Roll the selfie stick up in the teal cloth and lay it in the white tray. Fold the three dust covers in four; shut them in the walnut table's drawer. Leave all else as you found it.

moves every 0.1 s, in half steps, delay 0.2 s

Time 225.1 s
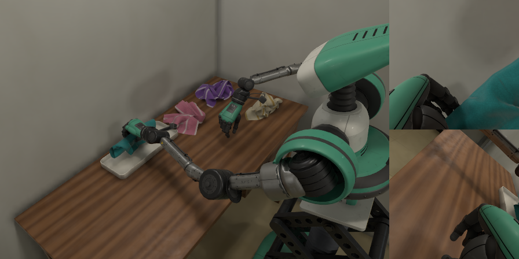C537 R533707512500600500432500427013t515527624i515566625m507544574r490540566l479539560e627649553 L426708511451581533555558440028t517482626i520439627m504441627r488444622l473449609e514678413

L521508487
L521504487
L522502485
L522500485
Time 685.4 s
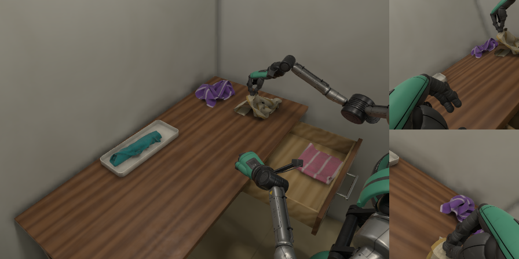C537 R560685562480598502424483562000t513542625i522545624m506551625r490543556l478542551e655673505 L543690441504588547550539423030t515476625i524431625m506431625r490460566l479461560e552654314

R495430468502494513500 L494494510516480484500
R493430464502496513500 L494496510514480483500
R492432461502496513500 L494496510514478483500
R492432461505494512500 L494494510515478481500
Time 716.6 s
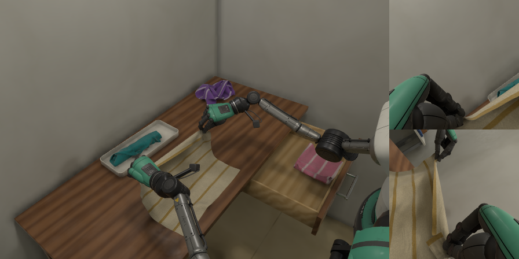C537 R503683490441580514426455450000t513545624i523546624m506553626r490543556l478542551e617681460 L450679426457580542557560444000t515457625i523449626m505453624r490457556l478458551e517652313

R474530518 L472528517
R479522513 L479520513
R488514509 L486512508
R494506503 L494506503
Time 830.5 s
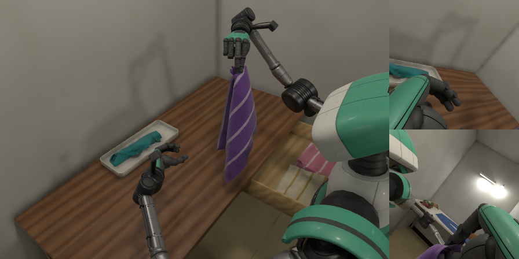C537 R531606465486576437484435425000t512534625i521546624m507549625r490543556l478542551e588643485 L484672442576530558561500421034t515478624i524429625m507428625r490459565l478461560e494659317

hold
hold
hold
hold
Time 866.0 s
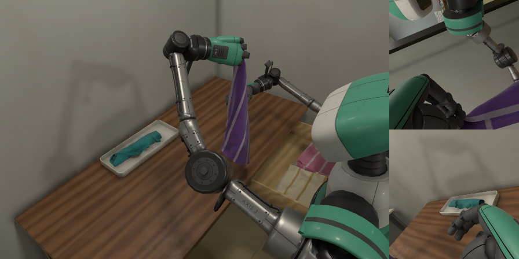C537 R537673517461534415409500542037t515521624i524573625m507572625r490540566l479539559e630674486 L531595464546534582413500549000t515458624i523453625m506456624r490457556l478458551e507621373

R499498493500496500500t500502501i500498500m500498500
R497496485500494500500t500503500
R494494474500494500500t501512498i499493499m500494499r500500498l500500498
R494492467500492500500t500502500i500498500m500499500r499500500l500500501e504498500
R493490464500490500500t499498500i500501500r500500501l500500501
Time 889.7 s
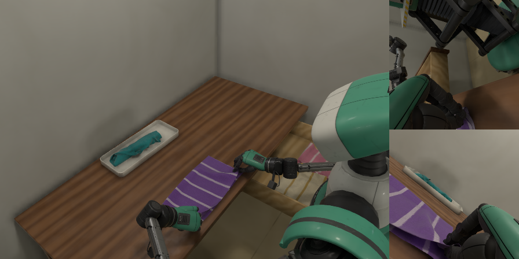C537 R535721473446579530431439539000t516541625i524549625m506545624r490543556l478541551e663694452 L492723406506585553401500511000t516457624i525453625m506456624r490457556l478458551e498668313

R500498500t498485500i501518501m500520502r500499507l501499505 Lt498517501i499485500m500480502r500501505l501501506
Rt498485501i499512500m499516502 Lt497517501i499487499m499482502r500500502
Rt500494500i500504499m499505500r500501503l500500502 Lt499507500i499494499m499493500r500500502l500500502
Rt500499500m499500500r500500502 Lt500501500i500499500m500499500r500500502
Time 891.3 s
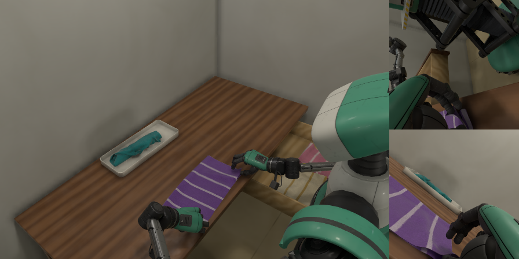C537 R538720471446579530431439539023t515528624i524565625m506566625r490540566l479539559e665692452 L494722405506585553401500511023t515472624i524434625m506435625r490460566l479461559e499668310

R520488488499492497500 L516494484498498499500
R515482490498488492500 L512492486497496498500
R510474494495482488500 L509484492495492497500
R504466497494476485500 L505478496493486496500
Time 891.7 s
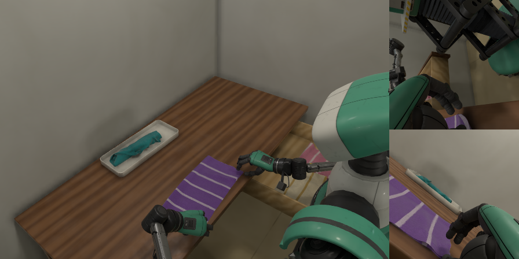C537 R542719468446579529430439537023t515528624i524565625m506566625r490540566l479539559e670688452 L497721401505585553401500510023t515472624i524434625m506435625r490460566l479461559e500667306

R501462498494474485500 L502472501491482495500
R499462497494474485500 L500468504490478494500
R497466494495474484500 L498466503490476494500
R492470491497472485500 L499466506490478494500
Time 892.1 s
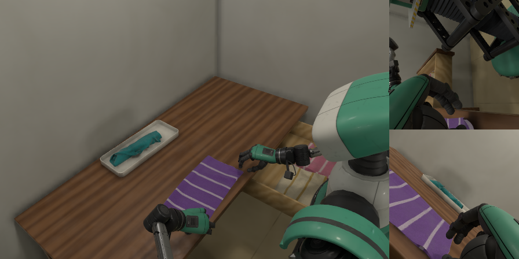C537 R544712467451585517419448526023t515528624i524565625m506566625r490540566l479539559e670672469 L498717400503587549400503501023t515472624i524434625m506435625r490460566l479461559e500665303

R485480489499472486500 L497468510488478493500
R482490487502472485500 L496472516487476495500
R478492486501472487500 L491476527489476496500
R476494482501470487500 L487480539490478494500
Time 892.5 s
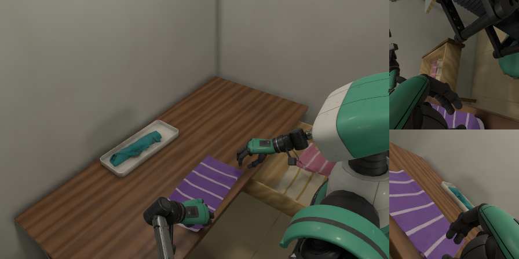C537 R542707464459591506410458509023t515528624i524565625m506566625r490540566l479539559e663652483 L498710401499591541402506483023t515472624i524434625m506435625r490460566l479461559e499662303

R472496480501470487500 L481486549490478494500e482496545
R472496480501470487500 L478492559490476494500
R473496478502468488500 L477494565489476496500
R473496478502468488500 L478494568489476496500
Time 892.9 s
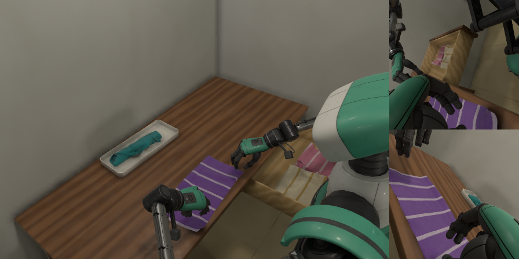C537 R537706460468595499406468489023t515528624i524565625m506566625r490540566l479539559e657657485 L495706409496595532407508465023t515472624i524434625m506435625r490460566l479461559e497661309

R475496479502470488500 L476492567489476496500
R475496479502470488500 L476494567490476494500
R473498478503470486500 L479494566490476494500
R471500479502470488500 L479496566489476496500
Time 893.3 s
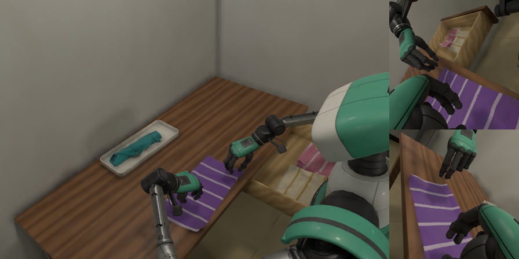C537 R531705455479598494409479464023t515528624i524565625m506566625r490540566l479539559e643668486 L489705425495598520416507446023t515472624i524434625m506435625r490460566l479461559e493661328

R468502480504470489500 L481500567490478497500
R466506479505470491500 L487508568490478497500
R463510477507470492500 L494514568491480495500e511488570
R461512476507470492500 L497518567491480495500
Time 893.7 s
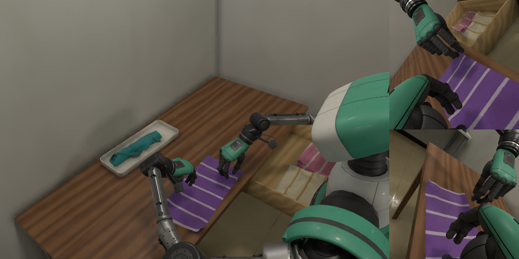C537 R526706451489599493417487446023t515528624i524565625m506566625r490540566l479539559e631673486 L485704437496599512426505433023t515472624i524434625m506435625r490460566l479461559e494660340

R461510476507470492500 L500522564492480498500
R464510475506472494500 L502524561492482498500
R469510478507476495500 L502520549494486499500
R475508484506480497500 L501514535496490500500
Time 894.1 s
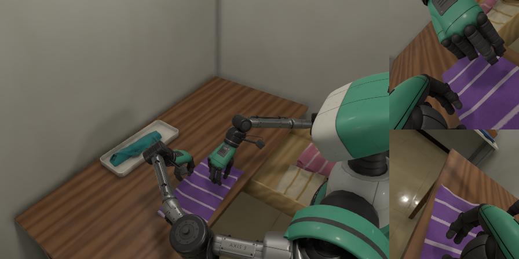C537 R518708446496600496431495428023t515528624i524565625m506566625r490540566l479539559e614677484 L485708452499600504437502422023t515472624i524434625m506435625r490460566l479461559e497658356

R483504490504488497500 L502506522498494499500
R491502495501494498500 L501502510
L500500504
hold
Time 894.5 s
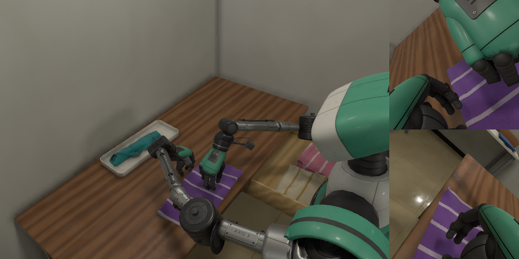C537 R512710443500600500442500418023t515528624i524565625m506566625r490540566l479539559e604677481 L485712460500600500443500418023t515472624i524434625m506435625r490460566l479461559e502657366

hold
hold
R501504498t500494500i500506500m500506500 L501504498t500506500i500494500m500494500
R501510498t500489500i500512500m500511500 L501510498t500511500i500489500m500489500
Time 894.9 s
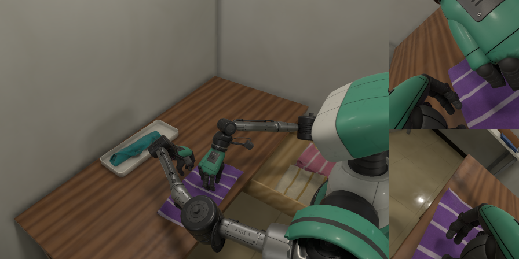C537 R512710443500600500443500418023t515528624i524565625m506566625r490540566l479539559e603677480 L485712460500600500443500417023t515472624i524434625m506435625r490460566l479461559e503657367

R500518500i500510500 L502518497m500490500
R500522500 L502522497
R501524498 L502526497
R501524498500498500500 L504526497
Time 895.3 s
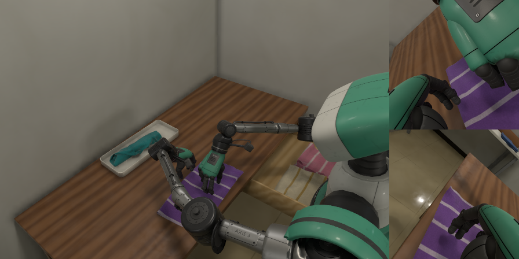C537 R512713443500600500443500418043t515518624i524576625m506576625r490540566l479539559e603677480 L485715460500600500443500418043t515482624i524424625m506424625r490460566l479461559e503658367

R500524500 L504526497
R501524498 L501524498
R501522498 L501522498
R500518500 L503518499
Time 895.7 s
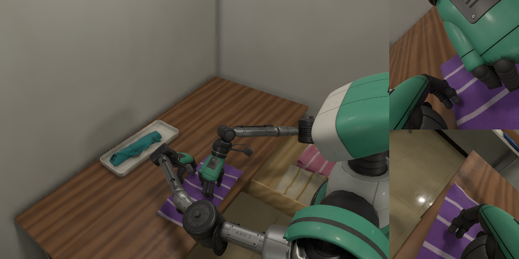C537 R512719443500600500444500417045t515517624i524576625m506577625r490540566l479539559e604679479 L486721459500600500443500418045t515483624i524424625m506423625r490460566l479461559e504661367

R500510500 L501510498
R502504501 L501504498
hold
hold
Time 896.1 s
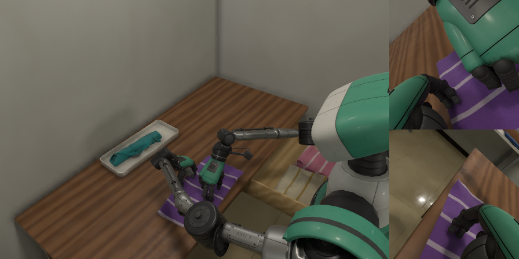C537 R512722442500600500444500417045t515517624i524576625m506577625r490540566l479539559e604681478 L486724459500600500443500418045t515483624i524424625m506423625r490460566l479461559e505663367

L500500500
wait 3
R501502498 L500502500
R501504498 L500504500
R500506500 L501506498
R500506500 L501506498
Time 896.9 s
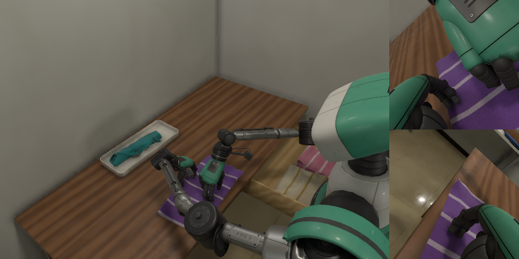C537 R512722442500600500444500417045t515517624i524576625m506577625r490540566l479539559e605681478 L486725459500600500443500418045t515483624i524424625m506423625r490460566l479461559e505663367

R500506500 L500506500
R500506500 L500506500
R500508500 L500506500
R500508500
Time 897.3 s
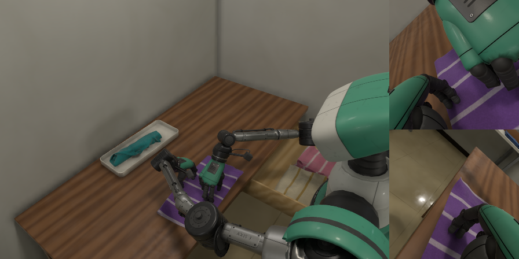C537 R512724443500600500444500417045t515517624i524576625m506577625r490540566l479539559e605681478 L486726459500600500443500418045t515483624i524424625m506423625r490460566l479461559e505663367

hold
Ri500502500m501501500 L500508500i500499500
Ri500502501
Lm500499500
Rm500502501
Rt501501501 Lt501499501i500498501
Ri500503501
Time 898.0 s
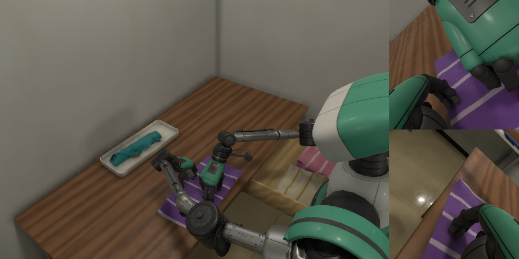C537 R512724442500600499444499417045t515516624i524575625m507577625r490540566l479539559e605681478 L486726459500600500443500418045t515484624i524424625m506423625r490460566l479461559e505664368

hold
Ri500503500 L498508499
hold
R500508500 Li500498500
R500506500t501500499 L500508500497500501500t501499500
L500506500
Rm499500500 Lt502499499
L498506499i500497500
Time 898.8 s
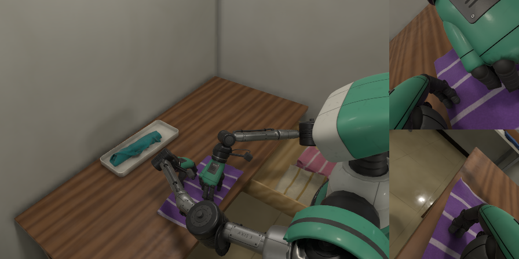C537 R512724442500600500444500417045t515517625i523577625m507577625r490540566l479539559e604681478 L486726459499600499443499418045t515483625i524424625m506423625r490460566l479461559e506663368

Lt501500499
Lt499501500
hold
Rm501500500
Ri501503500
Lm500501500
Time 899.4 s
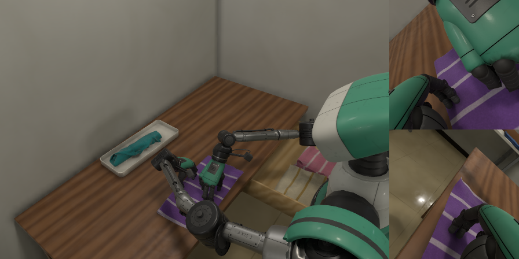C537 R512724442500600500444500417045t515517624i523577625m506577625r490540566l479539559e605681478 L486726459500600500443500418045t515483624i524423625m506423625r490460566l479461559e506663368

R500508500 L498508499500500500500
L498508499503500499500
Rt500501501
Ri500502501
hold
Lm500499500
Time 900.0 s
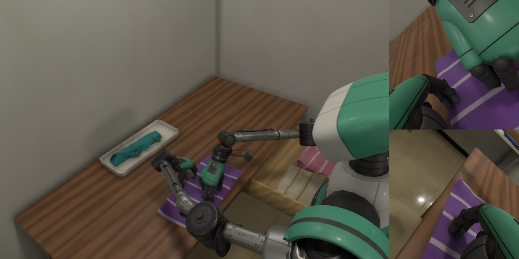C537 R512724442500600500443500418045t515517625i524577625m507577625r490540566l479539559e605681478 L486726459500600501443501418046t515483624i524422625m506424625r490460566l479461559e505664367

L498506499i500500501
Lt499500500
hold
Li500500499
Rt500500499
R501508503i501502500 L498508499500500500500
L498508499501500498500t499500501
R500506500 Li500501500
R500506500 L498506499
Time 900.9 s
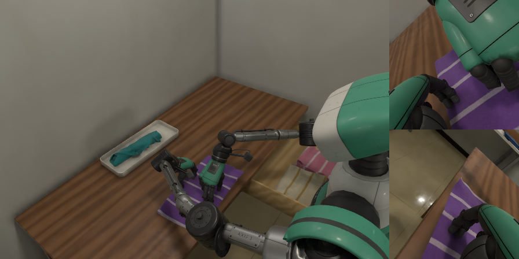C537 R512724442500600500444500417045t515517624i524577626m507577625r490540566l479539559e605681478 L486726459500600501443501418046t515483624i524422625m506423625r490460566l479461559e505664367

R500508500 L498508499
Ri500501500m499500500
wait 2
Rt500505500i500496500m500495500 Lt500494499i500504500m500505500
hold
Ri500495500 Li500504500
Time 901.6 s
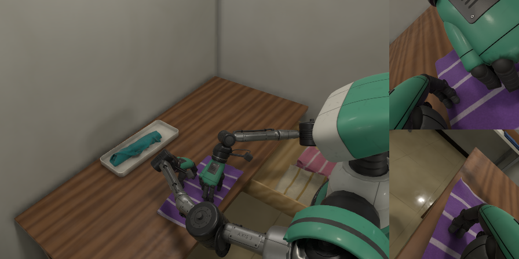C537 R512724442500600499444499417046t515517624i524577625m506577625r490540566l479539559e605681478 L486725459501600501443501418045t515483625i523423625m506423625r490460566l479461559e505664367

R501510503t500504500i500495500m500495500 Lt500496500i500504500m500505500
Rm500495500 Lt500496500i500504500
Rt500504500i500495500m500495500 Li500504500m500504500
R501508503i500495500m500495500 Lt501496500i500504500m500505500
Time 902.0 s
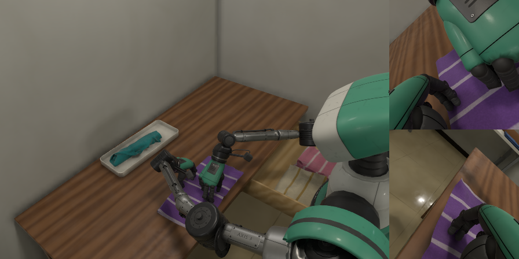C537 R512724442500600499444499417037t515520624i524573625m506572625r490540566l479539559e604681478 L486726459501600501443501418036t515480624i523428625m506428625r490460566l479461559e505664367

Rt500504500m500495500 L500510500t501495500i500504500
Rt500504500i500495500m500495500 Li500504500m500505500
Rt500505500i500495500m500495500 L500508500t501495500i500504500m500505500
R501510503t500505500m500495500 Lt501495500i500504500m500505500
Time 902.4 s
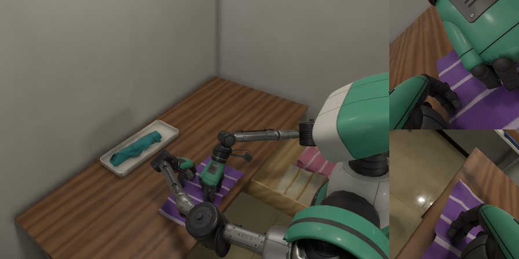C537 R512724442500600500444500417030t515523624i524568625m506566625r490540566l479539559e604681478 L486726459501600501443501418029t514478624i523433625m506434625r490460566l479461559e505664367

Rt500505500i500495500m500495500 Lt501494500i500504500m500505500
Rt500505500i500495500m500495500 Lt500494500i500504500m500505500
R501508503t500506500i500495500m500495500 Lt500494500i500504500m500505500
Rt500506500i500495500m500495500 Lt500494500i500504500m500505500
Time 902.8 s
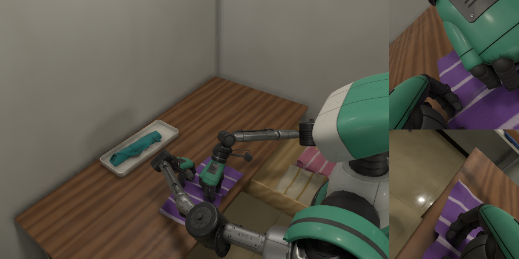C537 R512724442500600500444500417021t515526625i524564625m506560625r490540566l479539559e604681478 L486726459501600501443501418020t515474625i524438625m506440625r490460566l479461559e505664367

Rt500506500i500495500m500495500 Lt501493500i500504500m500505500
Rt500507500i500494500m500494500 Lt501493499i500504500m500505500
Rt500507500i500494500m500494500 Lt501493499i500504500m500505500
Rt501508499i500493499m500494499 Lt500493500i500505500m500505500
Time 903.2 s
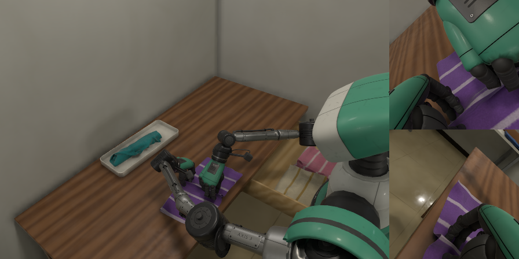C537 R512724442500600500444500417011t515531625i524558626m506554626r490540566l479539559e604681478 L486726459501600501443501418010t514470625i524443625m506446625r490460566l479461559e505664367

Rt501503499i499493499m500495499 Lt500499500i500505500m500505500
Ri499494499m500498499 Li500505499m500504499
Rt501510498i499497499m500496498 Lt501496499i500505499m500503499
Rt502522494i498493497m499491495r500500498l500500499 Lt502483496i498505498m499506496r500500499
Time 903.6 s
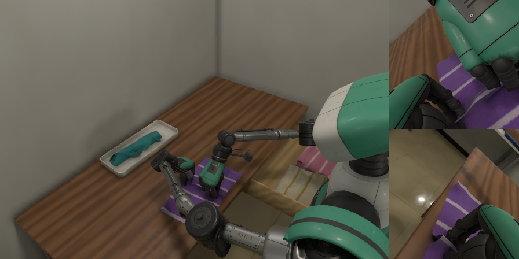C537 R512723442500600500444500417004t515533626i525552626m507551627r490540566l479539559e604681478 L486725459501600501443502418003t514467626i524448626m507450627r490460566l479461559e505664367

Rt503531488i496489494m498486492r500500497l500500497 Lt503473491i497509496m498511494r500500497l500500497
Rt504536485i496487494m497484491l501500497 Lt504465486i496513494m498515491l501500497
Rm497484491r500500497 Lm497515491r500500497
Rr500500497l501501498 Lr500500497l501499498
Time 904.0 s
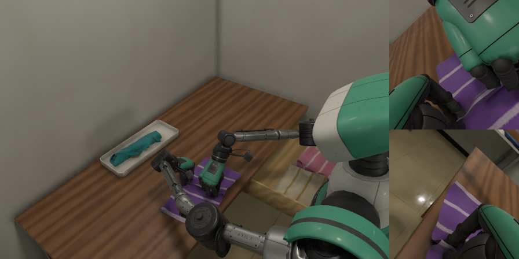C537 R512723442500600500444500417001t514533626i523548625m507550626r490540565l479539558e604681478 L486725459501600501443502418000t514466625i524450625m507452626r490460565l478461558e505664367

R500508500t505536485m497484491l500500498 L498508499i493511495l501499498
Rr500500497l500500498 Lr500500497l500500498
Rl500500498 Lr500500497l500500498
Ri496490495r500500497l500501498 Li495513494l500500498
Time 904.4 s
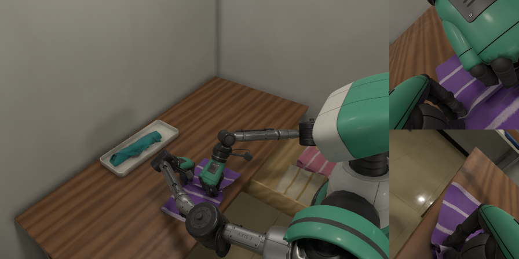C537 R512723442500600500443500418000t514534626i524546624m507549626r491540561l479540555e604681478 L486725459501600502443502418000t515464625i527451625m507452626r491460561l479460555e505664367

Rl500501498 Lr499499498l500499498
Rr499501498 L499508502
Ri499489495l500501499 L500510500l500499499
Rl500501499 Lr500499499l500499499
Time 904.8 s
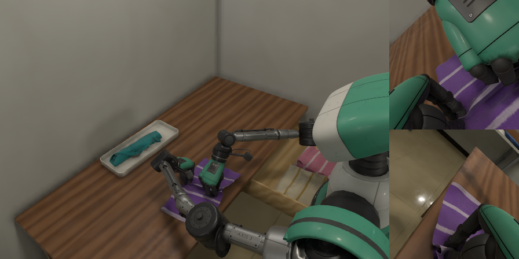C537 R512723442500600500444500417000t512534626i520547624m506549626r491540558l479541552e604681478 L486725459501600502443502418000t515464625i526451625m507452626r490459558l479460552e505664368

R500508500r500501499 L498508499
Lr500499499
R501510498i496491496r500502499 Lr500499499
L500510500r500498499
R501508498i495492496
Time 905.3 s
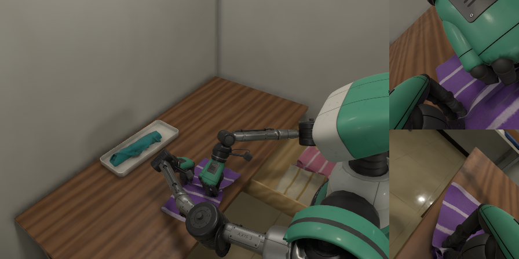C537 R512723442500600500443500417000t513534626i525544624m506549626r490542556l478542551e604681478 L486725459501600502443502418000t515464625i526451625m507452626r490458556l478458551e505664367

L500508500
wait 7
R500504500 L500504500
R500500500 L500500500
R500492500 L498490499
R500484500 L498482499
R500478500 L500476500
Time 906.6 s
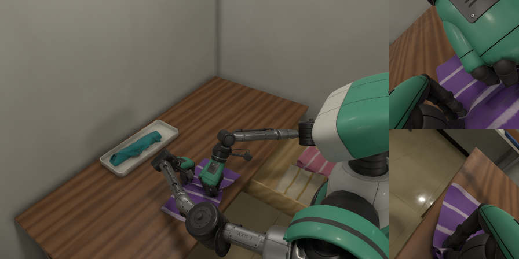C537 R512723442500600500444500417000t513534626i523545624m506549626r490543556l478542551e604681478 L486725459501600501443502418000t515464625i526451625m507452626r490457556l478458551e505664367

R500476500 L501474498499500502500
R500474500 L501474498
R500476500 L501476498
R500476500 L500476500
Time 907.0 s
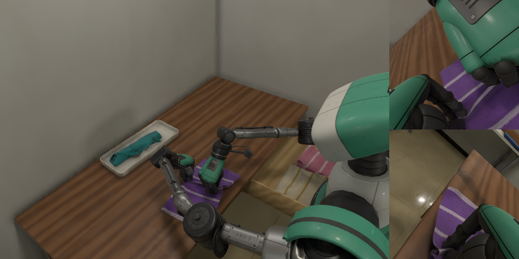C537 R512719442500600500444500417000t513535626i523545624m506548626r490543556l478542551e604680478 L486721459501600501443501418000t515463625i526451625m507452626r490457556l478458551e504662366

R501478498 L500476500498498499500
R501480498 L502480501
R500484500 L501486498
R500490500 L500490500
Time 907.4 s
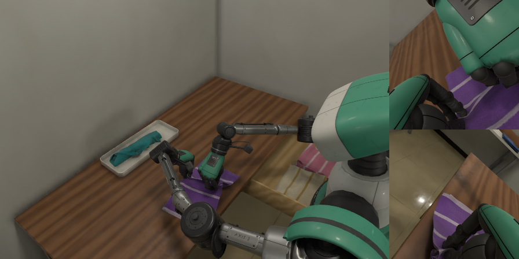C537 R512714442500600500444500417000t513535626i523545624m506548626r490543556l478542551e603678479 L486715459500600500444501417000t515463625i526451625m507452626r490457556l478458551e503660365

R500496500 L500494500
hold
hold
R500492500 L500492500
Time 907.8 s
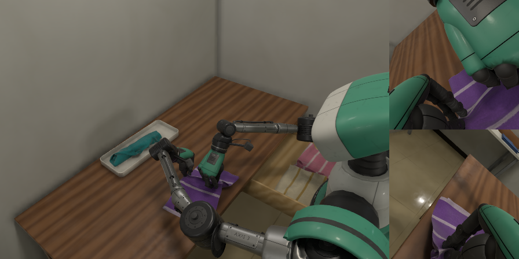C537 R512711442500600500444500417000t513535626i523545624m506548626r490543556l478542551e603678480 L486713459501600500444500417000t515463625i526451625m507452626r490457556l478458551e502660365

R501482498 L501482498
R501472498 L501472498
R503466499 L501466498
R503460499 L503460499
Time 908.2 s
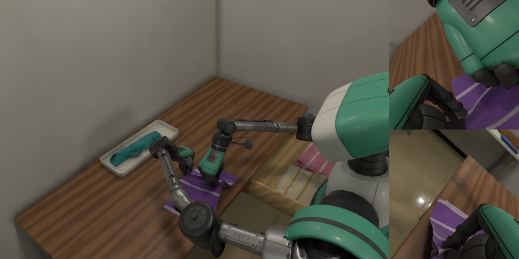C537 R512709442500600500444500417000t513535626i523545624m506548626r490543556l478542551e602677480 L486711459501600500444500417000t515463625i526451625m507452626r490457556l478458551e502659364

R501458498 L503458499
R501458498 L501458498e491476495
R501458498 L503458499
R501460498 L501458498
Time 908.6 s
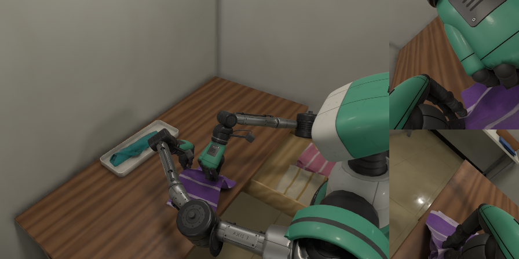C537 R512700442500600500444500417000t513535626i523545624m506548626r490543556l478542551e601675481 L487702459500600500444500417000t515463625i526451625m507452626r490457556l478458551e500656364

R503458499 L501458498
R503458499 L501456498
R501458498 L504458497
R501458498 L503458499
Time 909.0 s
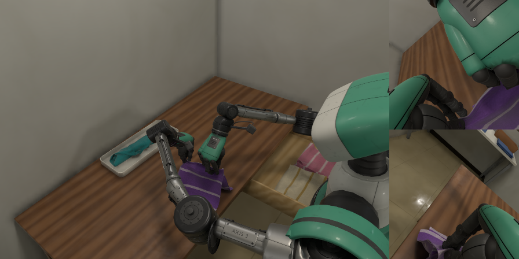C537 R512691442500600500444500417000t513535626i523545624m506548626r490543556l478542551e599672482 L487693459501600500444501417000t515463625i526451625m507452626r490457556l478458551e499651363

R503458499 L501458498
R503458499 L503458499
R501460498 L503460499
R501466498 L503466499
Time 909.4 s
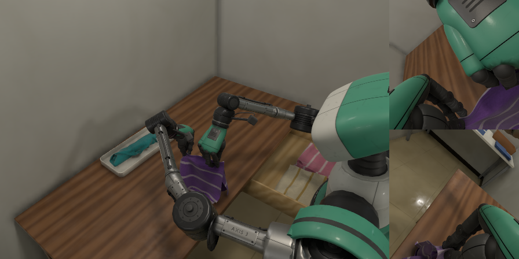C537 R513682442500600500444500417000t513535626i523545624m506548626r490543556l478542551e597668483 L487684459501600500444501417000t515463625i526451625m507452626r490457556l478458551e498648363

R501474498 L501472498
R500482500e498486503 L501482498
R500490500 L500490500
L500496500
